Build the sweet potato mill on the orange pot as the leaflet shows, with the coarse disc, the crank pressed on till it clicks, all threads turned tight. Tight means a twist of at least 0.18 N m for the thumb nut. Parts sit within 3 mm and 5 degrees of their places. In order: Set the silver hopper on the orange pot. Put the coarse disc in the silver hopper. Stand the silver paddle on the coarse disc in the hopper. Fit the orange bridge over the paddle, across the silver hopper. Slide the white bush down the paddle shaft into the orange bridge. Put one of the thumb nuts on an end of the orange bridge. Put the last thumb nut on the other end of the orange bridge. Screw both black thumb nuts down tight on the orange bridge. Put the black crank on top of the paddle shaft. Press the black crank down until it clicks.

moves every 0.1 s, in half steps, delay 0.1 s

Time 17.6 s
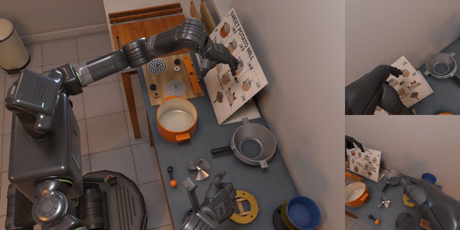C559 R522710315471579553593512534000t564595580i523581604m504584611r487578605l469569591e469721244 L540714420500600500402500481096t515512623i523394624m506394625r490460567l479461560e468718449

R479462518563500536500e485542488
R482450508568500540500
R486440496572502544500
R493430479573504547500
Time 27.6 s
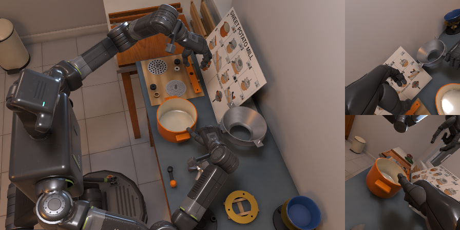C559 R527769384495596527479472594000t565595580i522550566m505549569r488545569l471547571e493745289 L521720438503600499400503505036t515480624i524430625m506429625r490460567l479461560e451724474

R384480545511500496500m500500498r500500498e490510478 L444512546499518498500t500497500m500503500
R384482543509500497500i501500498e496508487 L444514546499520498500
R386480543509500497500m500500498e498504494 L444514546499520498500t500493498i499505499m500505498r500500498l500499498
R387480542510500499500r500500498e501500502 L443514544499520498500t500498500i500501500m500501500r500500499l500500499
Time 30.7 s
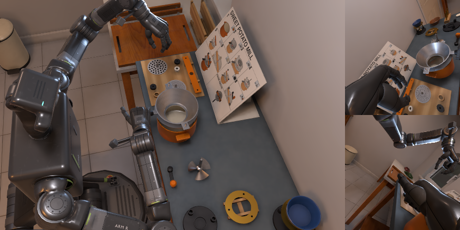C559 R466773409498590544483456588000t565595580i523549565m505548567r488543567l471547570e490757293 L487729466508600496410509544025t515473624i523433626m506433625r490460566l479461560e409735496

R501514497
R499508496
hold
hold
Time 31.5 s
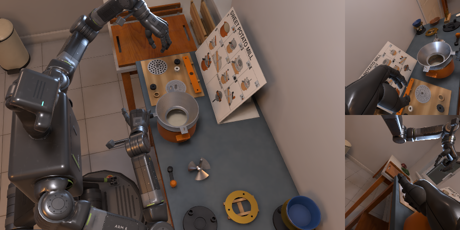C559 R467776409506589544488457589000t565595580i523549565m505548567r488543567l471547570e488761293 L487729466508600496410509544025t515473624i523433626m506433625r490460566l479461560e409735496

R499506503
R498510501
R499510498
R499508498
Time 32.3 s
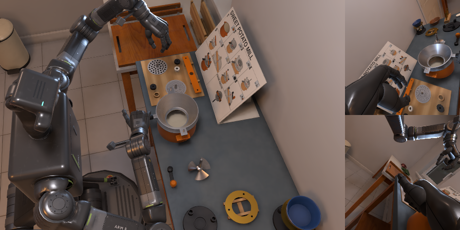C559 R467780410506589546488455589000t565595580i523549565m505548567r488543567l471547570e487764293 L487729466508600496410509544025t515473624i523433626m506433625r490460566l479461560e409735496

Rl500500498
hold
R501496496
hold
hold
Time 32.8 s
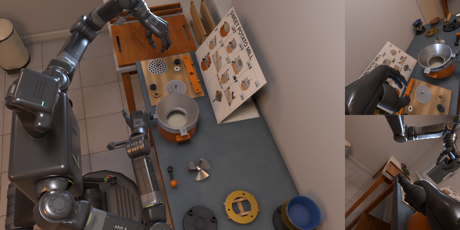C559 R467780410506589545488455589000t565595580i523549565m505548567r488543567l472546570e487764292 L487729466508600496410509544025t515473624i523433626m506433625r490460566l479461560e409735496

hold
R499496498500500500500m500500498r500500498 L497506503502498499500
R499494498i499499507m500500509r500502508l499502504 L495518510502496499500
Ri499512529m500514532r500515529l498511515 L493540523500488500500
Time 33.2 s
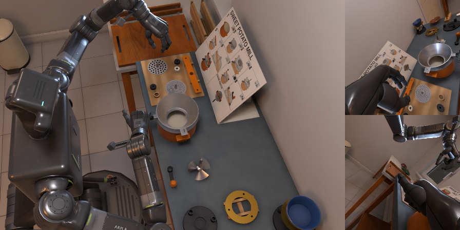C559 R467780410505589545488455589000t565595580i523549565m505548567r488543567l471546570e487764292 L487730467508600496410509543025t515473624i523433626m506433625r490460566l479461560e408735496

R499494498i500529538m500533541r499531535l498519519 L493560536500484500500
R499494498i501532529r499532527l497520515 L493580549500478500500
R499492498i501522512l498512507 L491590556499474498500
R499484496t500501500m500510503r499509503l499505502 L489594556499472498500
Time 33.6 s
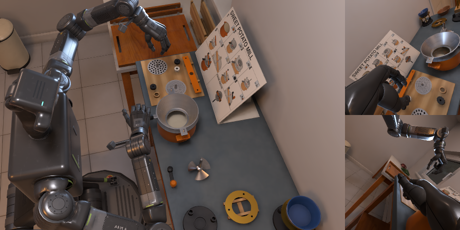C559 R467779410506589545488455589000t565595580i523576603m505577609r487573604l469566590e487764292 L486743475508600497406509532025t515473624i523433626m506433625r490460566l479461560e395734497

R497472497 L490596558502474499500
R495456497 L491594556502474499500
R497444497500502500500 L494594557502474499500
R505438490499508503500e517462507 L494588551500476500500
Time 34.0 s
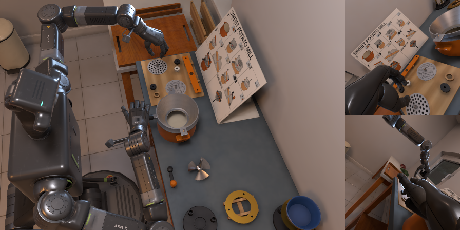C559 R466773410506589545488456589000t565596580i523580605m505584611r487578605l468568591e488761293 L484763487509600499401509514025t515473624i523433626m506433625r490460566l479461560e380722496

R517442482497514503500 L494576540500482500500
R537452466496524506500 L496556525501488497500
R556468454494532508500 L497536509502494499500
R566478446492538509500 L499516498
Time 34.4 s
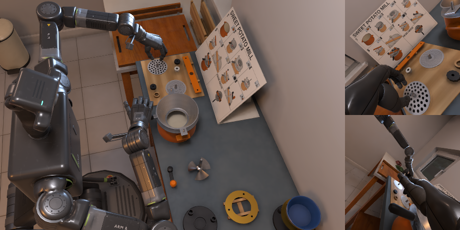C559 R470763407508590543497457590000t565596580i523580605m505584611r486578605l468568591e491754293 L483776494509600500400509503025t515473624i523433626m506433625r490460566l479461560e378719496

R567484448491538510500 L501504496
R566484451491540510500
R564486451491538510500
R564484451491540510500
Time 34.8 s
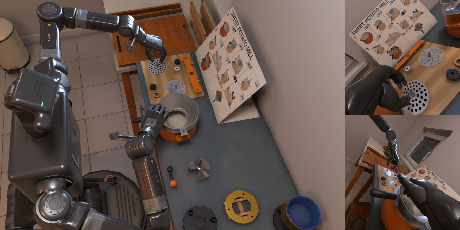C559 R484760395513593534527464589000t565596580i523580605m505584611r486578605l468568591e490751285 L483779494509600500400509503025t515473624i523433626m506433625r490460566l479461560e378719496

R564486451491540510500
R564484451490540508500
R564486451490538508500
R564484451491538510500
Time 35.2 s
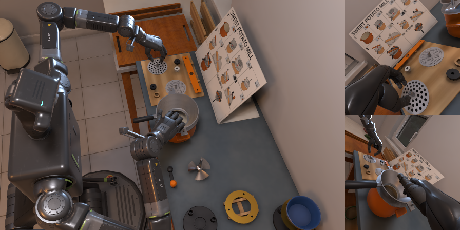C559 R497757386514596524552472580000t565596580i523580605m505584611r486578605l468568591e490747281 L483779494509600500400509503025t515473624i523433626m506433625r490460566l479461560e378719496

R566486451491540510500e503470491
R566484451492540509500e503470491
R565484449491540510500
R565486449491538510500
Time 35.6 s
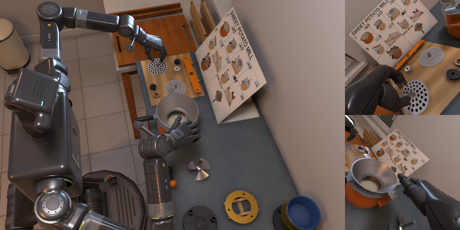C559 R510755376513598515574480565000t564596580i523580605m505584611r486578605l468568591e491742279 L483779495509600500400509503025t515473624i523433626m506433625r490460566l479461560e378719496

R566486451490538508500
R568488450492538507500
R562492452492534507500
R542506467496522506500
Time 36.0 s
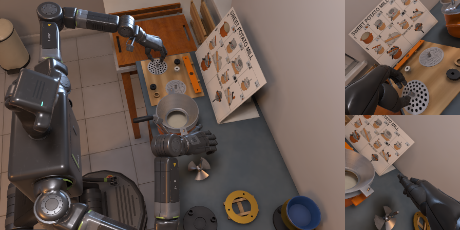C559 R523752366510599506589489544000t564596580i523580605m505584611r486578605l468568591e491737278 L483779494509600500400509503025t515473624i523433626m506433625r490460566l479461560e378719496

R520516483497512503500
R504516494
hold
R497500499
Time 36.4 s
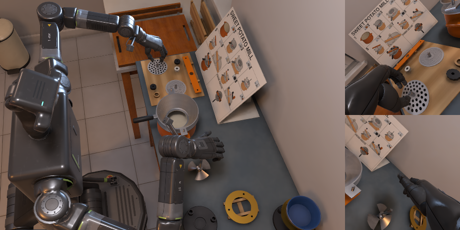C559 R528755362508600503593492537000t564596580i523580605m505584611r486578605l468568591e491737278 L483779494509600500400509503025t515473624i523433626m506433625r490460566l479461560e378719496

hold
hold
Rt502497501i500501502
Rt511478515i500506512m500503504r500496499l500499500
Rt506446533i500516519m500507508r501480491l501493497
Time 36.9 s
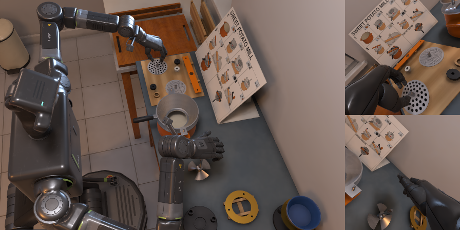C559 R527755363508600503592492537000t565596580i523580605m505584611r486578605l468568591e491737278 L483779495509600500400509503025t515473624i523433626m506433625r490460566l479461560e378719496

Rt478420542i500518516m501513511r502467476l506479487
Rt446419529i500514507m501518510r503470466l509474477
Rt448443512r502483472l513481476
Rt468469498i501505499l507493485
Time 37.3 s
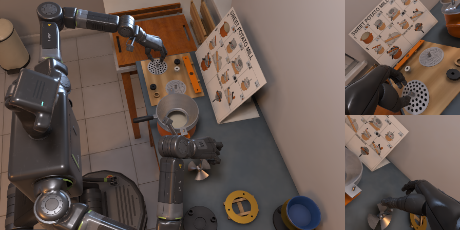C559 R527755363508600503592492537051t562532620i523600625m506595621r488551589l468551582e491737278 L483779494509600500400509503025t515473624i523433626m506433625r490460566l479461560e378719496

Rt488487497r501500497l502498492
Rt494495498m500501500r500500498
Rr500499498l501500497
Rr500499499l500500498
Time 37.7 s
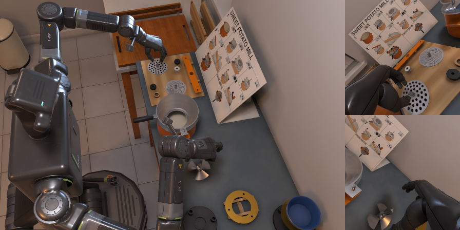C559 R527755363508600503592492537096t518489623i524606624m506606625r490541568l479539562e491737278 L483779494509600500400509503025t515473624i523433626m506433625r490460566l479461560e378719496

Rr500499499
hold
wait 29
Rt500504501i500497501m500498500 L499506498
R499498496t500512501i500489501m500493500 L499518498t500496500i500505500m500503500
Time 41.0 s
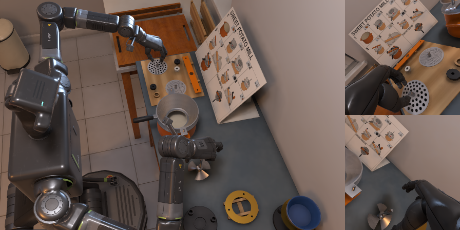C559 R527755363508600503592492537096t515488623i524606624m506606625r490540566l478539560e491737278 L483779494509600500400509503025t515473624i523433626m506433625r490460566l479461560e378719496

Rt500517501i500484501m500488500 L499532498t500494500i500507500m500505500
Rt500514500i500487500m500488500 L499538498i500507499m500505500
Rt500513500i500488500m500488500 L499534498499500498500t500495500i500507499m500505500
Rt500514500i500487500m500488500 L499524498t500495500i500506500m500505500
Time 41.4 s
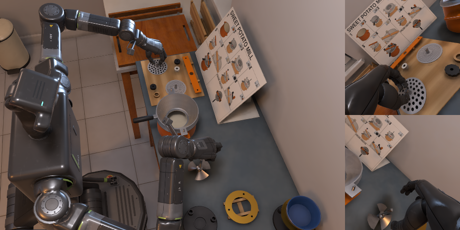C559 R527755362508600503592492537074t515504624i524591625m506595625r490540566l478539560e491737278 L483784495509600500400509503014t515468625i523440626m506438625r490460566l479461560e379721496

Rt500514500i500487500m500488500 Lm500505500
Rt500511500i500488500m500488500 L499502498i500499500m500505500
Rt500509500i500488500m500488500 Lt500501500m500505500
Rt500507500i500495500m500488500 Lt500498499i500502499m500501499
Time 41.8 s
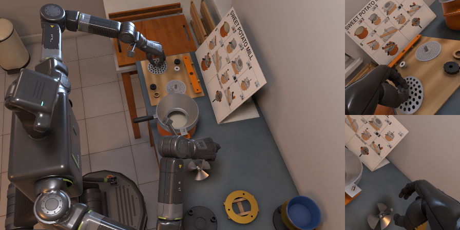C559 R527755362508600503592492537040t515521624i524573625m506578625r490540566l478539560e491737278 L483788495509600500400509503006t515465625i524443626m506444626r490460566l479461560e380721496

Rt500501500i500495500m500495500 Lt500493498i500506499m500502498r500500499l500500499
Rt500502500i500498500m500495500 Lt500491498r500500497l501500497
Rt500501500m500499500 Lt501491498i499505499m500503499
Rt501506499i499497499m500497499r500501498l501500498 Lt501491497i498505498r500500497l501499497
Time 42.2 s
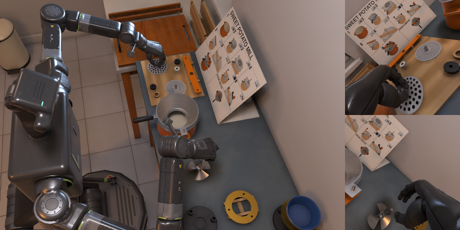C559 R527755362508600503592492537028t515525624i524567625m506569625r490540566l478539560e491737278 L483788495509600500400509503004t515463624i525445626m506444625r490460564l479461558e380722496

Rt500499500i499500500m501500500r500501500l501500500 L499490498m500504498r500500497l501500498
Rt500503500i500498500m500498500l500500499 L499480498l500500498
Rt500499501i500501501r500500501l500500501 L499458498i499506498r500500497l500500498
Rt500503500i500499500m500499500 L499434496500502500500l500500498
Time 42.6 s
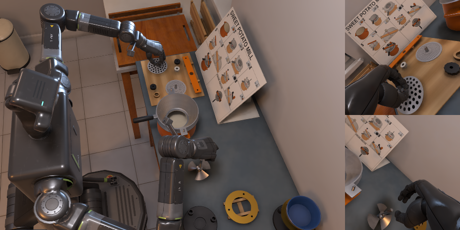C559 R527755363508600503592492537024t515527624i523566625m506567625r490541566l479539559e491737278 L483786495509600500400509502004t515463624i524445626m506445625r491460561l479461555e379721496

Rt500499500i500501500 L498410494500504500500t501491497r500500497l500499498
L499392492500506500500t501490497l500499498
L504388480500506500500t502489497i498506498m500504498r499499498
L510392461500506500500i498507498m500505498l500499499
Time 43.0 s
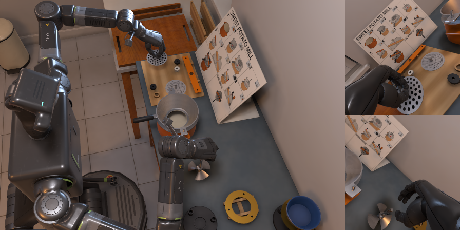C559 R527755362508600503592492537024t515527624i523566625m506567625r490541566l479539560e491737278 L483768494509600500401509505003t515463624i524445626m506444625r491460558l479460552e377717496

L516408435500508500500r500499499l500499499
L521428417500508500500i498507497r500499499
L526448401500508500500e577590508
L528466394500506500500e591586501
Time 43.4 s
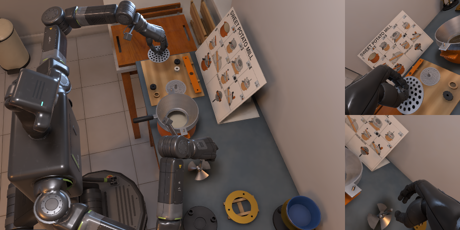C559 R527755362508600503592492537025t515527624i523566625m506567625r490541566l479539560e491737278 L487752481510600499401510510003t515463625i524445626m507445625r490459557l478458551e383725497

L530478389500506500500t502488496m499504498r500499499e599568494
L530486387501506502500e602554489
L530484387500508500500e609540478
L528482387500508500500e607530473
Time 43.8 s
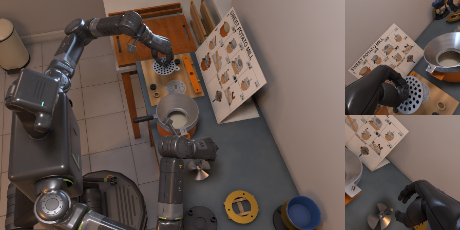C559 R527755362508600503592492537025t515527624i523566625m506567625r490541566l479539560e491738278 L493748459509600499401509514003t515463624i524445626m506445625r490458556l478458551e402740496

L528484387500508500500
L528484387500506500500
L528484387500506500500
L530482387500508500500
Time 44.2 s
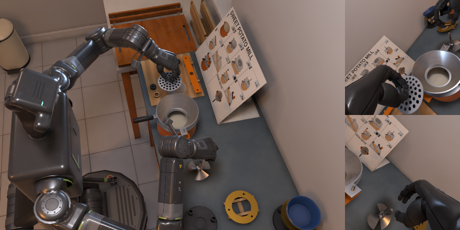C559 R527755362508600503592492537025t515527624i523566625m506567625r490541566l479539560e491737278 L499745438509600498402509519003t515463624i524445626m506445625r490458556l478458551e423745490

L528496389500508500500
L524516397499508498500
L518542420499508498500
L510564454499508498500
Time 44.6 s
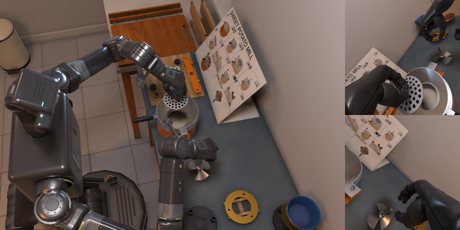C559 R528755362508600503592492537025t515527624i523566625m506567625r490541566l479539560e491737278 L504747417509600498403509524003t515463624i524445626m506445625r490458556l478458551e442746479

L503566484498506501500
L497550499
R498498501 L498526501500502500500
L497510499
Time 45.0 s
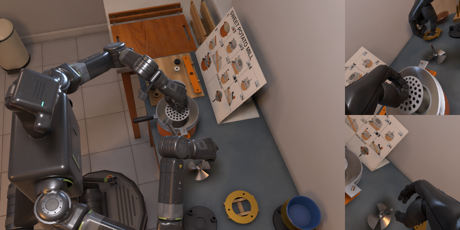C559 R527755362508600503592492537025t515527624i523566625m506567625r490541566l479539560e491737278 L505758413509600497404509527003t515463624i524445626m506445625r490458556l478458551e441753477

Lt501489496i499508497
hold
hold
hold
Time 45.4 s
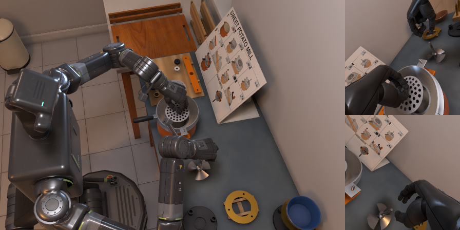C559 R528755362508600503592492537025t515527624i523566625m506567625r490541566l479539560e491737278 L505759413509600498404509528002t515462624i525446625m506445625r490458556l478458551e440753477

hold
L498496501
R496498499 L499496503
hold
hold
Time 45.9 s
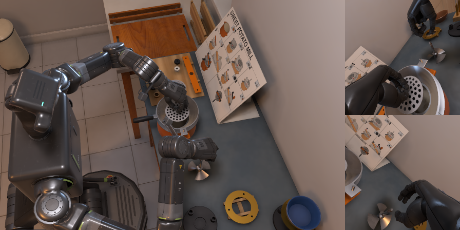C559 R527755362508600503592492537025t515527624i523566625m506567625r490541566l479539560e491737278 L505759413509600498404509528002t515462624i525446625m506444625r490458556l478458551e440753477

L497498499
hold
L497500499
L497508499
L497522497501500497500
L497538497
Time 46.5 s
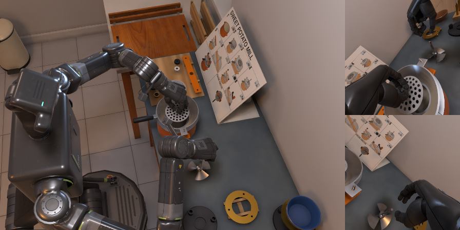C559 R527755362508600503592492537025t515527624i523566625m506567625r490541566l479539560e491737278 L505761413509600498404509528002t515462624i525446625m506444625r490458556l478458551e440754478

L497548497501500496500
L497546497
L497540497501500497500
L497530499501500497500
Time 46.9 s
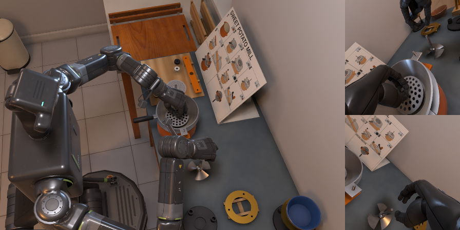C559 R527755362508600503592492537025t515527624i523566625m506567625r490541566l479539560e491737278 L505770413511599498405511528002t515462624i525446625m506444625r490458556l478458551e436758478

L497520499t501492498i498506498m500503499
L497510499t500497499i499502499m500501499
Lt500501500i500499500m500499500
Lt500501500i500498500m500499500
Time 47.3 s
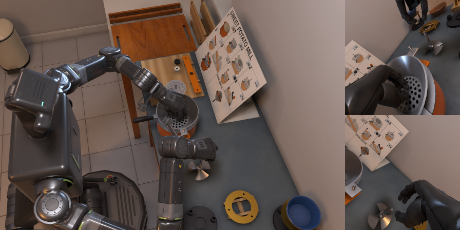C559 R527755362508600503592492537025t515527624i523566625m506567625r490541566l479539560e491737278 L505774413512599499405512528003t515463624i525446625m506444625r490458556l478458551e433761478

Lt500502500i500498500m500498500
Lt500502500i500498500m500498500
Lt500506500i500493500m500494500r500501501l500501501
Lt500508500i500489500m500491500r500503503l500501504
Li499491500r500502506l500501503
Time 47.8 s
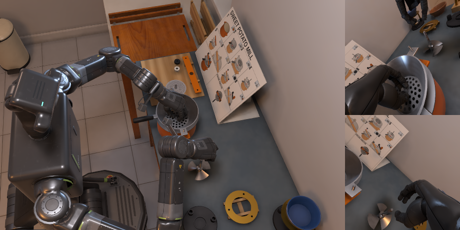C559 R527755362508600503592492537025t515527624i523566625m506567625r490541566l479539560e491737278 L505774413512599499405512528014t515468624i525440625m506439625r490458557l478459552e433761478

L499498498i499496500l501501506
R498500501 Lr500500503
R498508501 L499488498m501500500r500500502
R498520501 L498474501r500500502l500500502
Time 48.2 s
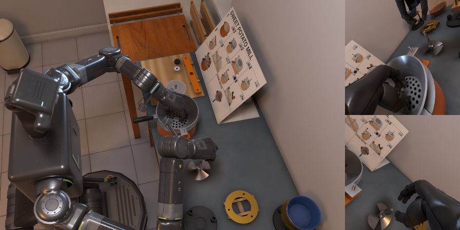C559 R527755363508600503592492537025t515527624i523566625m506567625r490541566l479539560e491737278 L505774413512599499405512528025t515473624i524433625m506433625r490460562l479460558e433761478

R500536500499498498500 L498456501r500500502
R500550500t500503500i500497500m500498500 L497444499r500500502
R499554498t500505500i500495500m500496500 L499436498503498501500r500500502
R497554499m500496500 L499434498t500503500i500497500m500497500
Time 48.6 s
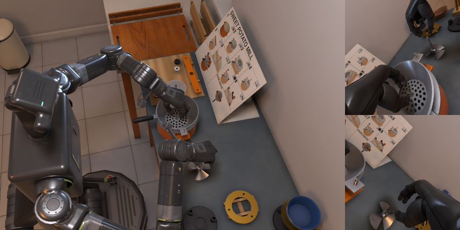C559 R527763363508600503592491538022t515528624i523565625m506566625r490541566l479539560e490741277 L505765413512599499405512528025t515473624i524433625m507433625r490460565l479460559e436758478

R497542499t500504500i500495500m500495500e492518490 L499432498500496500500t500508500i500493500m500493500
R497528499t500504500i500495500m500495500 L499428503498492501500i500493500
R497512499t500504500i500495500m500495500 L504422518499484503500
Rt500504500i500495500m500495500 L508426537499478504500
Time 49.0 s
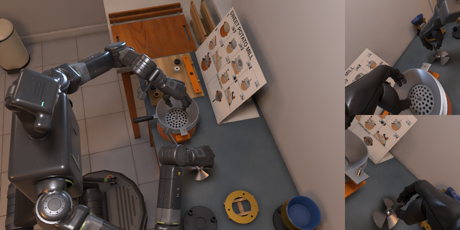C559 R527771363508600503592491538012t515533624i524559625m506560625r490541566l479539560e489745276 L505754413511599499404511525037t515479624i524428625m507427625r490460566l479460559e443751476

Rt500504500i500495500m500495500 L518464566499476504500e491470518
Rt500504500i500494500m500495500 L524510589499478503500e459496535
Rt500501500i500499500m500495500 L526540603501480502500
Rt500503499i499498499m500499499 L527544607501480502500
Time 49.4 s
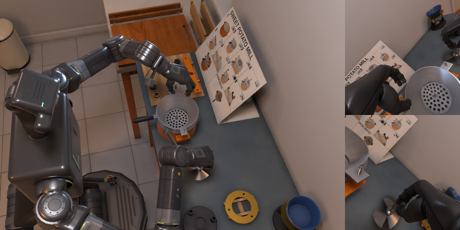C559 R527772363508600503592491538003t515537625i524554626m506555626r490541566l479539560e489746276 L509748427508600500401508509040t515481624i524426625m507426625r490460566l479460559e442745479

Rt501508497i499497498m500498498r500500498l500500498 L529542604501482502500l500501500
R499498498t501509497i499496498r500500497l501500497 L528542602499482503500
Rt501509497i499495498m499496498 L528542602501482502500
Rr500500497l501501497 L526542603501480502500
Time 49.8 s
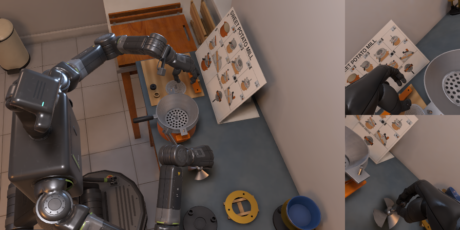C559 R527772363508600503592491538001t515538624i524554625m507555625r490540564l479539557e489746276 L515757448506600500400506496040t515481624i524426625m507426625r490460566l478461559e432748485

Rr500500497 L525542601501480502500
Rm500496498l500500498 L527542601501480502500
Rr500500497l500500498 L526542597500482500500
Ri499495498l500500498 L524542591500484500500
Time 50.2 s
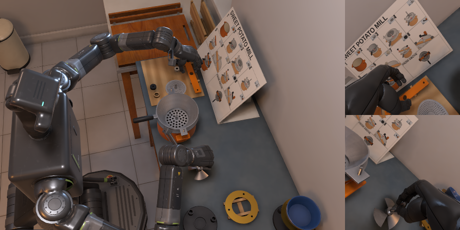C559 R527772363508600503592491538001t515538624i524553625m506554625r490540561l479540555e489746276 L521766469504600501402504483040t515481624i524426625m507426625r490460566l478461559e427750487

Rt500509497r500501497l500501498 L516548566500488500500
Rl500501498 L511554539
Rm500496498r500501498 L504548513500498500500
Rt501509497r500501499l500501499 L501534502
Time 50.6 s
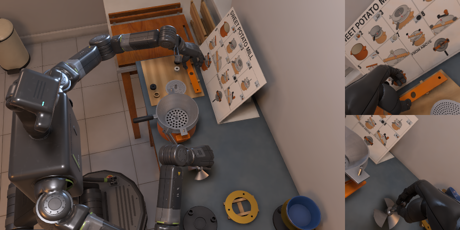C559 R527772363508600503592491538000t515538624i524553625m506554625r490541558l478541552e489746276 L524775480503600501403504476040t515481624i524426625m507426625r490460566l478461559e425752487

Rl500501499 L497514497
Rr499501499 L497504497
hold
hold
